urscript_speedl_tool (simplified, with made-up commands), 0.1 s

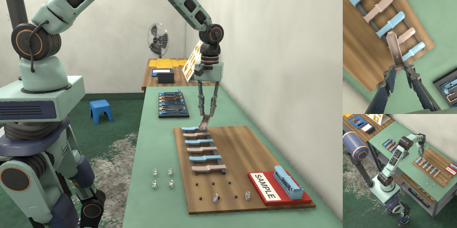R 136 339 874, 0 100 0, -95 0 31, 25. Base. Camera 435, 0 38 93, 100 0 0

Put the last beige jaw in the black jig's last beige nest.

speedl(in_tool([-0.155, 0.155, -0.002, -0.04, 0.02, 1.21]), a=5)
rq_move(255)
set_base([0.000, 0.000, 0.00])
